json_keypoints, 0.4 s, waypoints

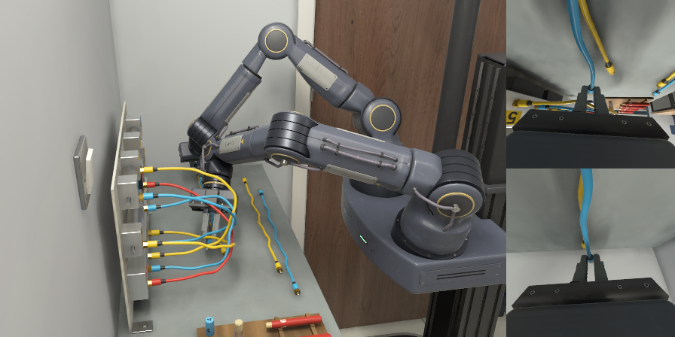R 542 -442 55, 9 -70 -71, 99 12 0, 11. L 541 1 51, 21 67 -71, -95 30 0, 11. Base. Camera 617 1055 727, -15 -89 -42, -99 17 0
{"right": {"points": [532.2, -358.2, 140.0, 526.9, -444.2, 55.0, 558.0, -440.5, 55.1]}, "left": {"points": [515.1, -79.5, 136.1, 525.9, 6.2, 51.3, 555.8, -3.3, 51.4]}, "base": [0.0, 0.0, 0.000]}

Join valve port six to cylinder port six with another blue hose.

{"right": {"points": [485.4, -345.1, 189.3, 498.1, -425.7, 100.8, 517.8, -420.0, 100.8]}, "left": {"points": [430.4, -79.3, 147.1, 470.4, -1.5, 64.3, 486.9, -13.5, 63.5]}}
